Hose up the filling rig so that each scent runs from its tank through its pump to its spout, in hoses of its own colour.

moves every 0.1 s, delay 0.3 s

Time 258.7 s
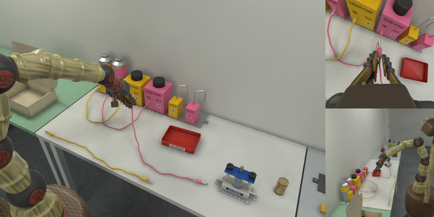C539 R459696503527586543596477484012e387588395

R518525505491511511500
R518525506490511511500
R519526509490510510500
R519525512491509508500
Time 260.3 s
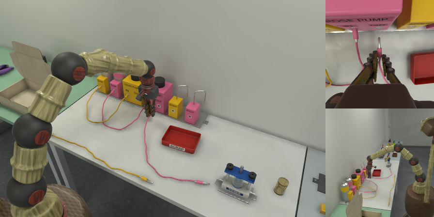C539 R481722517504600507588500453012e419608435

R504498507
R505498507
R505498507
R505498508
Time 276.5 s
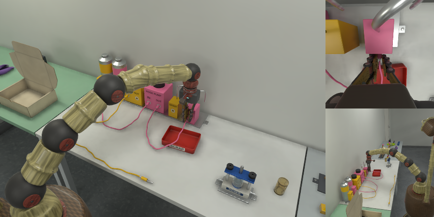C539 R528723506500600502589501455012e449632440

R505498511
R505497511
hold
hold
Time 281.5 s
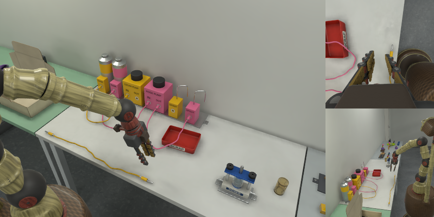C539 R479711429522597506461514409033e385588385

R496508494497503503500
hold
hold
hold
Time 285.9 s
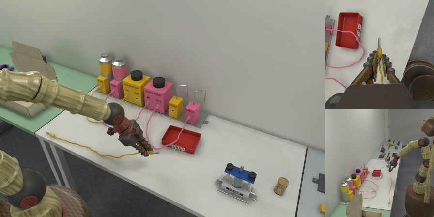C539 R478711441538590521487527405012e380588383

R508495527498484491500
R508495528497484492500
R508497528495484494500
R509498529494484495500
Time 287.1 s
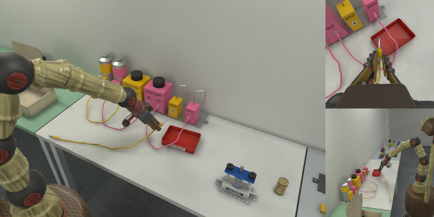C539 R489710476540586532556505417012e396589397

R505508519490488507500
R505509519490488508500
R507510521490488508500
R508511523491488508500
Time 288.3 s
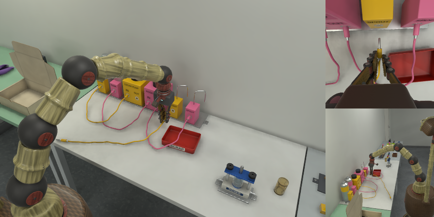C539 R499723505504600508588501453012e428609431

hold
R502498503500499500500
R505498506
R505498508499499500500
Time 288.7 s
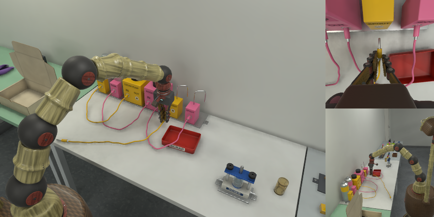C539 R499723505504600508588500453012e428610431

R504498508
R504498509
R504498508
R504498508
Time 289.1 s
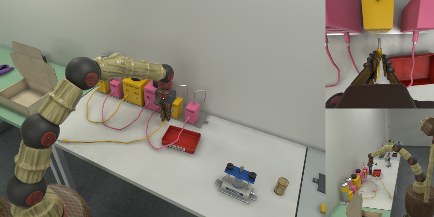C539 R501723508504600507589500454012e430612433

R505497509
R504498509
R505497509
R505497509
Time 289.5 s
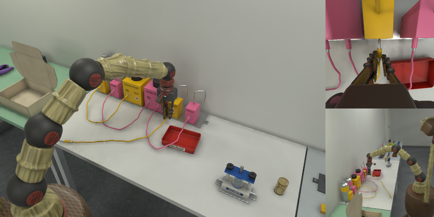C539 R503723512504600507589500454012e431614436

R506496511
R506496511
R508495514502500499500
R508495515
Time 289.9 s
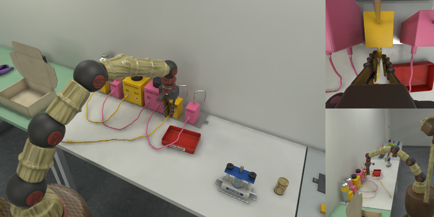C539 R505722516503600506589500454012e434618439

R508494514
R507495512
R507496512
R507498512
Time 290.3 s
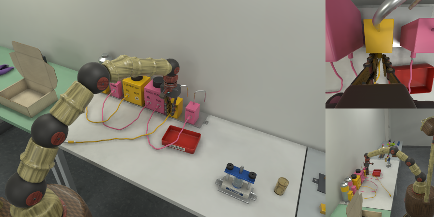C539 R506722518502600505589501454012e436621442

R507499512
R507498511
R506496511
hold
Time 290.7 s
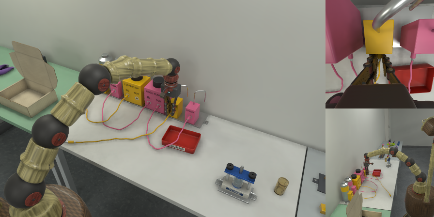C539 R507722519501600504589501454012e437623443

hold
R504497507
R503497504
R501498501
R499498498503500498521
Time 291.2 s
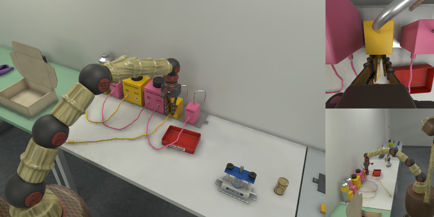C539 R507723519501600504589501454012e437623444

R499498498
hold
hold
hold
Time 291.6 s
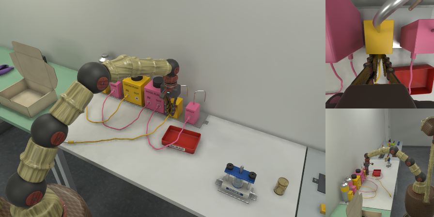C539 R507723519503600506589500454012e436621442

hold
hold
hold
R498496498
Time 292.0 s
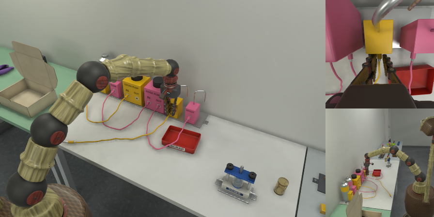C539 R507723518503600507589500454020e435620441

R493488493501498499500
R487479488502497498500
R479475484504494495500
R474477484506490493500
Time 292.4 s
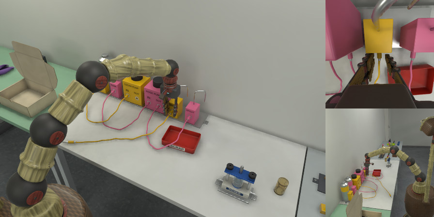C539 R507723518503600507589500454033e435619440

R470482486507488491500
R470486488508487490500
R470490490508487489500
R471491490507487489500
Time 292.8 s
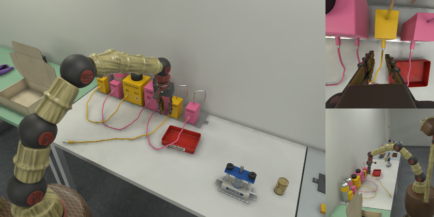C539 R499714512509599514593497463033e424607430

R469493490506486489500
R468494491505486489500
R467494490504486489500
R465495489503485489500
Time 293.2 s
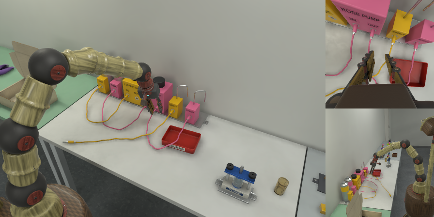C539 R486709508521594528597484480033e409596417

R463495488501484490500
R462496488500483491500
R461497489499483492500
R460498488499483492500
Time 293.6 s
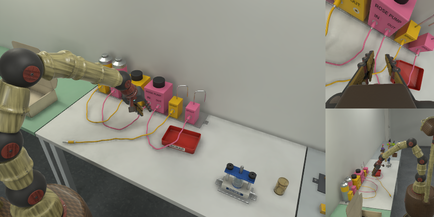C539 R472707504530587540595468500033e397591406

R460497488498483493500
R459498487497483494500
R459499487496482494500
R459500488495482494500
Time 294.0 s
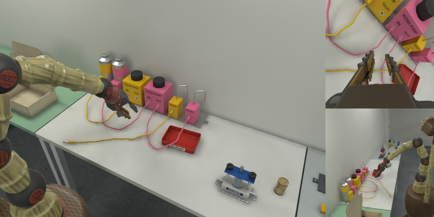C539 R454706499530583547586455523033e386588395

R459500488494483495500
R459500488493483496500
R460501487492483497500
R462501488491483498500
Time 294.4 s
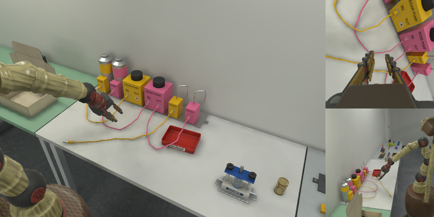C539 R437706494526582550572449547033e379588384

R463501488490483499500
R464501489489484500500
R466502489488485501500
R468503490487485502500
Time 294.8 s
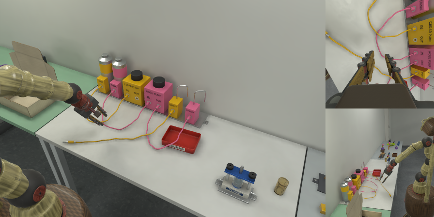C539 R419707489520586546554451568033e376587376

R470503490486485503500
R472502491486486504500
R473503490486487505500
R473505490487487506500
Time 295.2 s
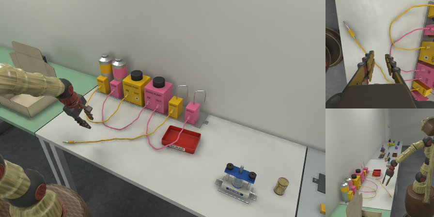C539 R405709484511593534536464586033e376587375

R474506491488487506500
R476508492489488506500
R481510493491491505500
R487512495493493504500
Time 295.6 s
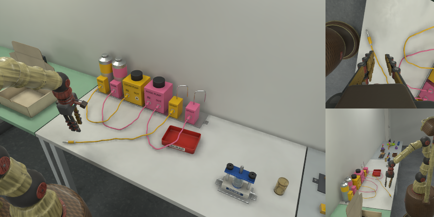C539 R393711480500599516518484597033e378586382

R493508497496496503500
R498502498
hold
hold
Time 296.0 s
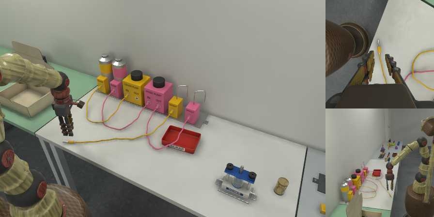C539 R384716478493600502504499600033e379587391

hold
hold
R501499499
hold
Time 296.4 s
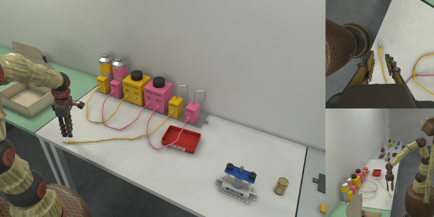C539 R383717478491600500503500600033e379587392

hold
hold
R503508499
R506518500
R506525500
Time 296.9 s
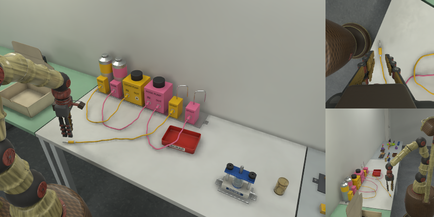C539 R384717478491600500503500600033e379587392

R505526501
R503524499
R501519499
R500514498
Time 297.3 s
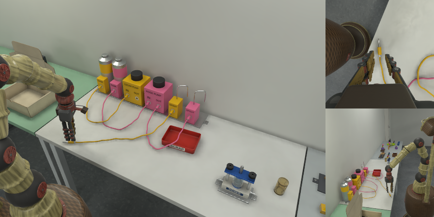C539 R385724478491600500503500600033e380588398

R501510498
R501504499
R501503499500499500467
hold
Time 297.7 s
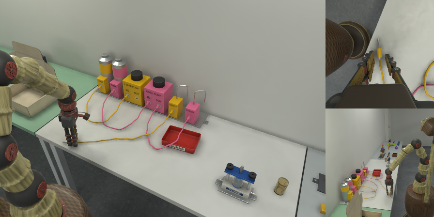C539 R386733478491600500503500600033e381590404

hold
hold
hold
hold
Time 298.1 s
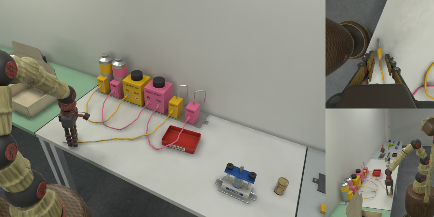C539 R386734478491600499503501600033e381591405

hold
hold
hold
hold
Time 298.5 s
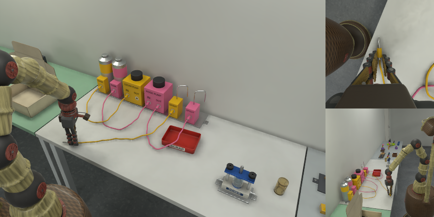C539 R386734478492600499503502600013e382591406

hold
hold
hold
hold
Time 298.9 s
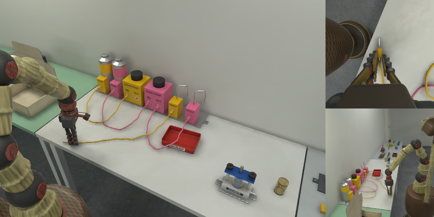C539 R386734478492600499503501600012e382591406

R501491501502501500500
R502479502503502500500
R505467503506505498500
R508463505508508497500
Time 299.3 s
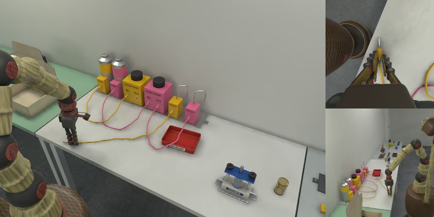C539 R386734478492600499503501600012e382591406

R511468508510511497500
R513476510512513497500
R514482511513514497500
R514485511513513498500
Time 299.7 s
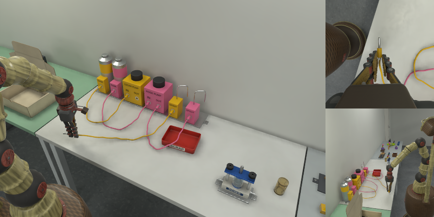C539 R389721481495599510512491599012e380588394

R514488510513513499500
R514489511513514499500
R515490511512515500500
R516491512512515501500
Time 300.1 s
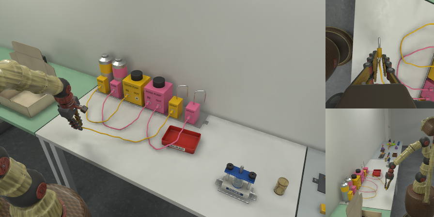C539 R394714486502596529531472591012e378587383

R517492513511515502500
R517492513510516504500
R518493513509516505500
R519494513508516505500
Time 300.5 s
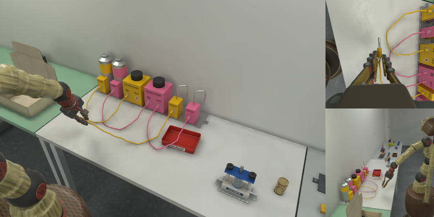C539 R401711491509589544550457576012e377587378

R520495514506516506500
R520496514505516507500
R519498514504517508500
R519498514504517508500
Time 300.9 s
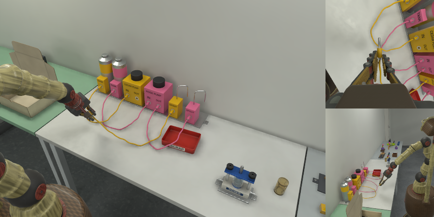C539 R408709497513585552567454558012e377588379

R519498514503516508500
R520498513502516509500
R520500513501516509500
R519502513500516509500
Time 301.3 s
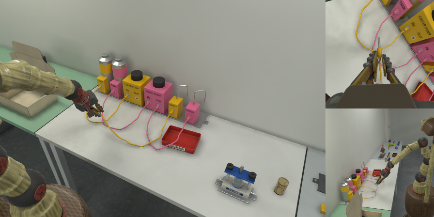C539 R416708504516583553584460537012e379588387

R518502513499516509500
R518503513497516509500
R517504512496516509500
R517505512495516509500
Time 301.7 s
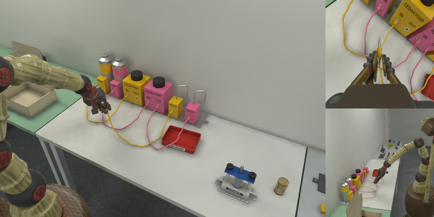C539 R425709511517585549596474512012e383589396

R516505511494515509500
R515507510493514509500
R514508510492513508500
R515508511491513508500
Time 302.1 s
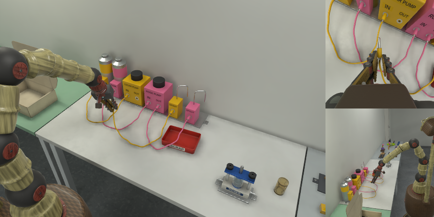C539 R432712516516590540599486492012e388590407

R516509512490514508500
R516510514490514507500
R516510517491512505500
R516509519493510504500
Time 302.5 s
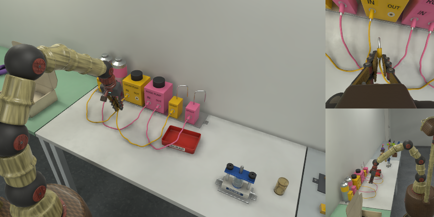C539 R438715521511596526596497473012e395595420

R515507518496507503500
R512505515498503501500
R506502508500501500500
hold
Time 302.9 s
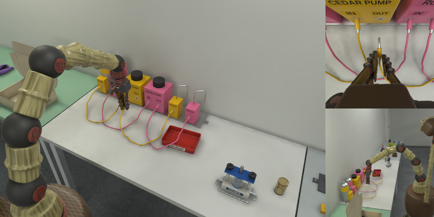C539 R446721530505599509589500454012e403603436

hold
R500498498500500500500
hold
R501499500
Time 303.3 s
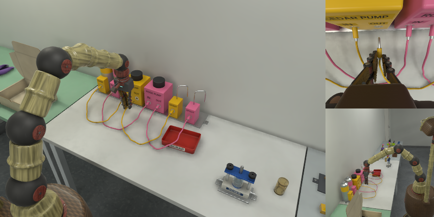C539 R448723533504600508588500453012e406607441

R503498503
R505498506499499501500
R505498507
R505499508
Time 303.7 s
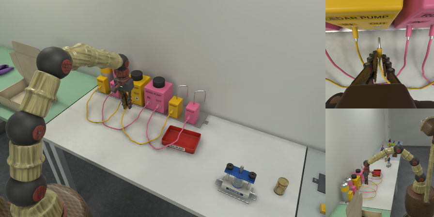C539 R448723533504600508588500453012e406607441

R505498508
R505498507
R505498507
R505498508
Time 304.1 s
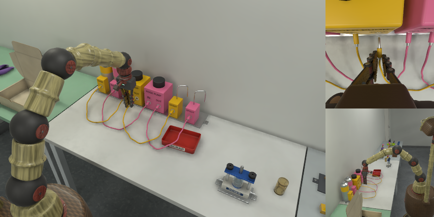C539 R450723538503600507589500454012e407609445

R506497509
R506497509
R506497509
R508496511
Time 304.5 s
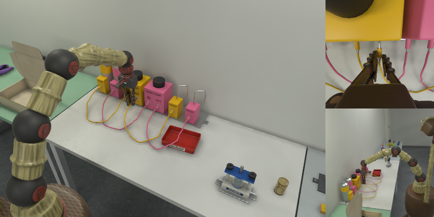C539 R452722541503600507589500454012e409612447

R508495512
R509495514
R511495517
R512494518
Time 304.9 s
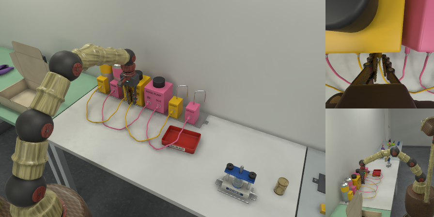C539 R454722544502600505589500454012e411615451

R509495513
R508497512
R508498511
R507499511
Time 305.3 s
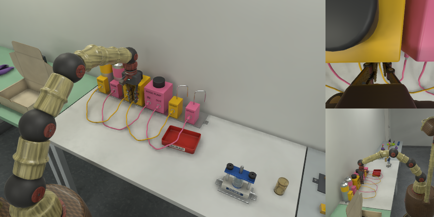C539 R455722546501600503589500454012e413619455

R507498510
R507497510
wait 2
R505497507
R503498504
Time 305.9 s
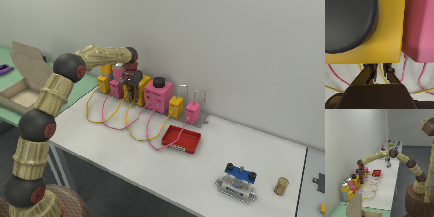C539 R455722547501600503589500454012e413619455

R502498500
R500499498503500498521
R500499497
hold
hold
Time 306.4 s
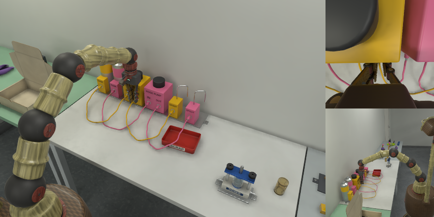C539 R455722547502600505589500454012e412618454

hold
hold
hold
hold
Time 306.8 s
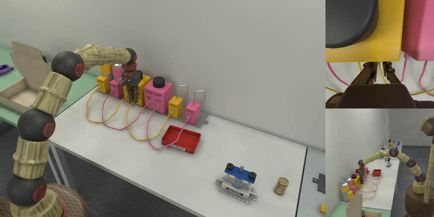C539 R455723547503600506589500454014e411616452

R499497498
R498489494501500500500
R495479489502500499500
R492471483505500498500
